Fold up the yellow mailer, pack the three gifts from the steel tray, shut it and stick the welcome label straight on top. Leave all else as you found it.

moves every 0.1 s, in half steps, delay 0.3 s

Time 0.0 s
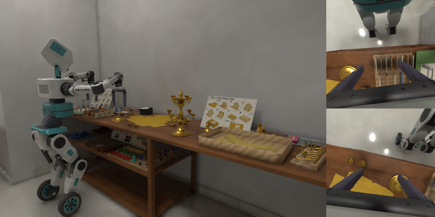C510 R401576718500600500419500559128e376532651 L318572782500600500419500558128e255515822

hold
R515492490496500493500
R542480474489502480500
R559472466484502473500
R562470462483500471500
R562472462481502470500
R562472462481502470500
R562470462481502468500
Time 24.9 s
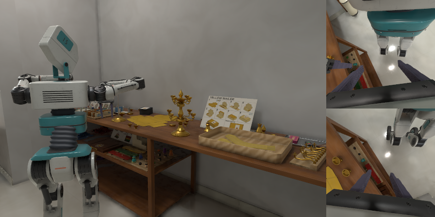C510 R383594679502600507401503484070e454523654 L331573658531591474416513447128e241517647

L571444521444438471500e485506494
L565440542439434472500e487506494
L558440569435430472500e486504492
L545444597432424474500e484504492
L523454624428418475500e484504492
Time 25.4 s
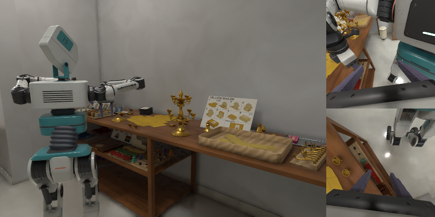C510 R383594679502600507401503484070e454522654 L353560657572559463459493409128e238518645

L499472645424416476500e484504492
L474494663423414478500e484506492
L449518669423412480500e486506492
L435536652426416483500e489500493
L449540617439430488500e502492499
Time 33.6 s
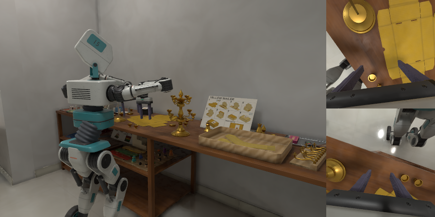C510 R464594667506600504412503548070e505522605 L425596729508600504586491550128e347511722

L503498497500502500500
hold
hold
hold
R507506537500486500506 L500502500500500500460
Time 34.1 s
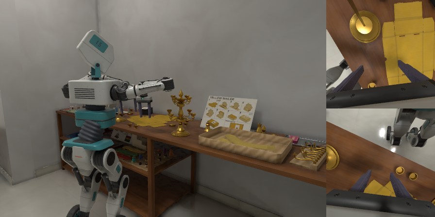C510 R463594679506600505409503541070e508522619 L420596737508600505583491555128e342511726

R512510573498470501512 L500504500500500500460
R514514587496464501500 L499506502500500500460
R514512587498466501518 L500504500500500500460
R514512587500466500500e483490564 L501502498500500500460
R514512587500464500506 L500506500500500500460
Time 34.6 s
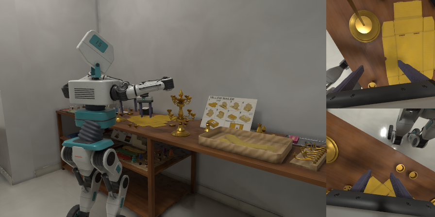C510 R464595686505600504405503532070e507521624 L420596737507600505583491555118e342511726

R514512587498464499500 L500524508498500501460
R514512588499464502505 L500542516497500505463
R514514588499464502500 L499552518497502505500
R514514587500466500506e469508564 L499552518497502505500
R512512586500466500500e461506568 L498552516
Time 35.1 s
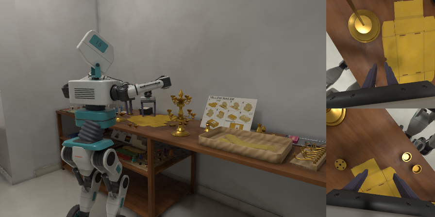C510 R468599710503600502400503499094e503520643 L420599738507600504583492555017e343513726

R514514587500466500505 L499552512499500502500
R516520589500466500500 L500552508e513524499
R516528589500466500500 L498548506e510524501
R518546581500472500500 L499536504e506520502
R519560571501480498500 L498524501500500500500
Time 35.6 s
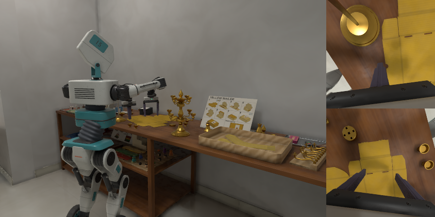C510 R472602733500600501406501467110e493523661 L420613742503600501584497554000e348524727

R514564549501488498500 L500512500
R507560527502492499500
R505548514
R503534505
R499520502
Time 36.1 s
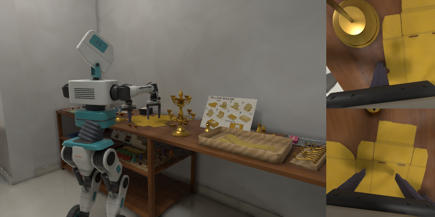C510 R477616753500600499416499446110e476537680 L419621743502600501584497555000e349527727

hold
hold
R500522500 L508508508
L515502514
L518502517
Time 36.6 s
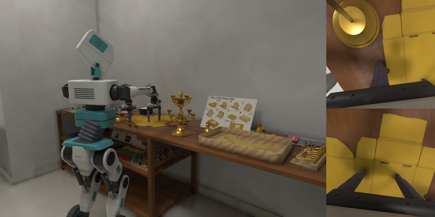C510 R477620754500600500416500445109e475539680 L419621743503600502584497555000e349527727

L512502509
L509500506
L509496506
L508488508
L510478509
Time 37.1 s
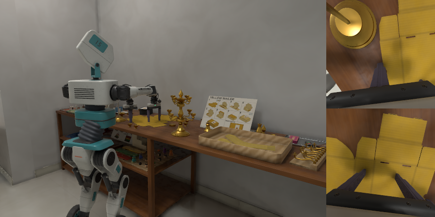C510 R477620754500600500416500445109e475539680 L421621745502600501584498554000e352529726

L514472510
L517468513
L521466516
L524464519
L530466520
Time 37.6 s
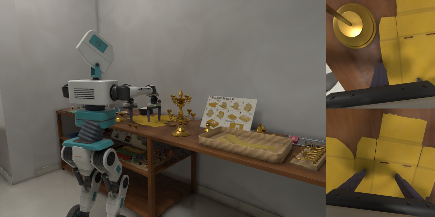C510 R477620754500600500416500445109e475539680 L422616745501600500584499554000e353528725

L533470523
L533476523
L529482522
L508498508506500491500e476476506
L482510491512500485500e432458530
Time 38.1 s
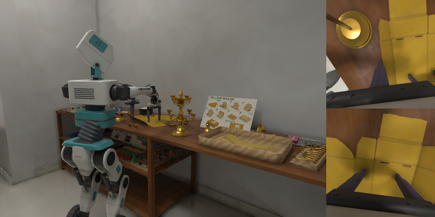C510 R477620754500600500416500445109e475539680 L426608748501600500584499554000e356527723

L466516481513500483500e411456532
R500524500 L466542481512500478500
L472576482514500477500
L483564487509500482500
L495526495
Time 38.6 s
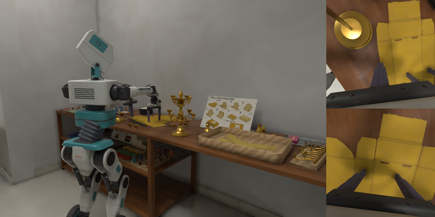C510 R477620754500600500416500445109e475539680 L422610746514598510583483553000e343519728

hold
hold
hold
hold
L501504502
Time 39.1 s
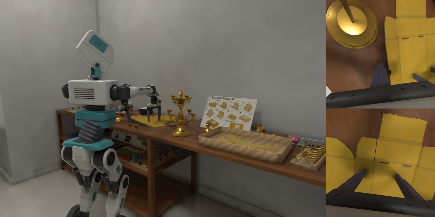C510 R477620754500600500416500445109e475539680 L420618744522596514581474553000e338521730

hold
L501504502
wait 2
L517504513503500495500
L532502521507500489500
L528498518504500491500e511498497
L519490513
L523474516
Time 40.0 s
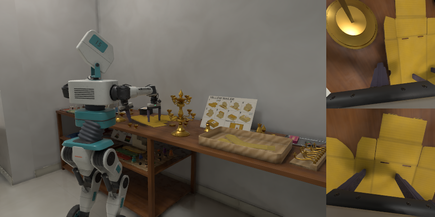C510 R477620754500600500416500445109e475539680 L422619746525596516580471552000e339522730

L527464522
L536462528
L543466532502500499500
L547476533506500493500
L547488533510500486500
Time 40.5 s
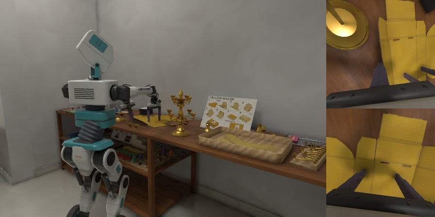C510 R477620754500600500416500445109e475539680 L428612749527595517579468552000e342520729

L547500533511500482500
L549510534510500484500e516514496
L545520533510500486500e520518495
L538526527508500486500
L524518519504500491500
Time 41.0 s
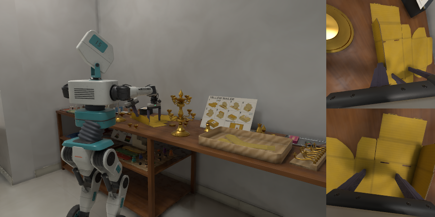C510 R477620754500600500416500445109e475539680 L438608756534591522577459550000e345523728

hold
hold
hold
hold
hold
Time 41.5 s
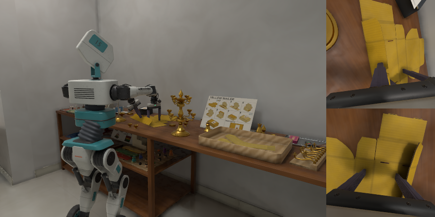C510 R477620754500600500416500445109e475539680 L445612760541587527573451547000e349527727

hold
hold
hold
hold
hold
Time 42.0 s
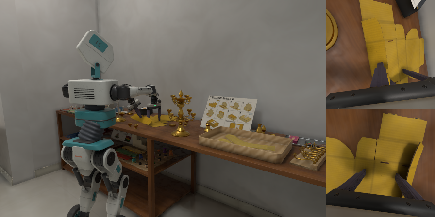C510 R477620754500600500416500445109e475539680 L445612760541587527573451547000e349527727

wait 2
L498470506
L493438504
L491426504e475454500
R500522500 L491434504500498500510e480458497
R500516500 L494462500493488496509e486474498
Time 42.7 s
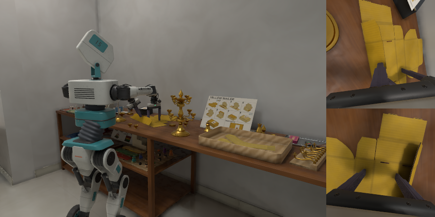C510 R477620754500600500416500445109e475539680 L444608760542587527573450547000e348525727

R500512500500502500500 L496488499486476492517
R496510493500506500500 L497502497484470492500
R492510483500512500500 L499502496484470492515
R487510470500516500500 L499502496484470492500
R484510460500522500500e536482472 L497500497484468490509e499500502
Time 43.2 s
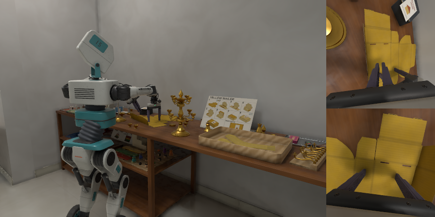C510 R477620753500600500416500446109e476539680 L442596760542587527562451561010e343517727

R483510456498524499500 L497502495484468490500e498494499
R479510455498524499500 L497502497484470492507
R477510453498526499500 L499502496482472491500
R477510453498524499500 L499502498484470490508
R481510462498520499500 L499504498484470490500
